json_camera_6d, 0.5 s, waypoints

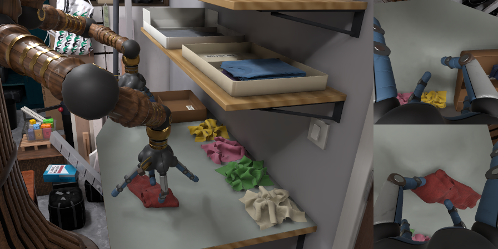R -103 226 1210, -6 88 46, -36 -45 82, 76, tips 0 -48 179, 146 0 157, 0 48 179, -144 0 160. L -252 -71 1634, -3 91 40, -84 -24 48, 44, tips 0 31 179, 145 0 159, 0 -32 179, -146 0 157. Camera 1552, 3 -91 -41
{"right": {"position": [-0.103, 0.226, 1.210], "rotation": [-0.933, 0.117, -0.341, -0.356, -0.451, 0.818], "gripper": 0.076, "thumb": [0.000, -0.048, 0.179], "index": [0.146, 0.000, 0.157], "middle": [0.000, 0.048, 0.179], "ring": [-0.144, 0.000, 0.160]}, "left": {"position": [-0.252, -0.071, 1.634], "rotation": [-0.538, 0.327, -0.777, -0.843, -0.238, 0.483], "gripper": 0.044, "thumb": [0.000, 0.031, 0.179], "index": [0.145, 0.000, 0.159], "middle": [0.000, -0.032, 0.179], "ring": [-0.146, 0.000, 0.157]}}

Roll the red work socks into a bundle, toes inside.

{"right": {"position": [-0.104, 0.247, 1.222], "rotation": [-0.936, 0.114, -0.333, -0.350, -0.392, 0.851], "gripper": 0.076, "thumb": [0.000, -0.048, 0.179], "index": [0.146, 0.000, 0.158], "middle": [0.000, 0.048, 0.179], "ring": [-0.147, 0.000, 0.156]}, "left": {"position": [-0.252, -0.071, 1.634], "rotation": [-0.541, 0.327, -0.775, -0.841, -0.236, 0.487], "gripper": 0.044, "thumb": [0.000, 0.031, 0.179], "index": [0.147, 0.000, 0.157], "middle": [0.000, -0.032, 0.179], "ring": [-0.147, 0.000, 0.157]}}
